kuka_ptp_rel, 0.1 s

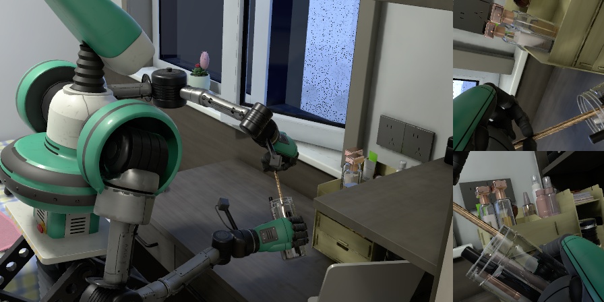R joints -15 12 -12 118 101 26 -45, 501 -188 94, 86 32 -39, 49 -71 51, 28, tips 16 21 123, 21 68 124, 5 59 124, -12 64 121, -27 78 108. L joints 99 -7 -90 82 46 -104 59, 498 -108 224, 12 51 -85, -97 23 0, 0, tips 18 -36 106, 19 -52 108, 6 -44 67, -10 -42 60, -22 -41 54. Torso joints 229. Base. Camera -364 -1079 781, 55 75 -37, 82 -58 3

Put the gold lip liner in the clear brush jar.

R: GRIP(12.8)
L: PTP_REL {A1 -1.27, A2 -2.10, A3 -0.92, A4 -2.21, A5 -0.86, A6 0.68, A7 0.64}
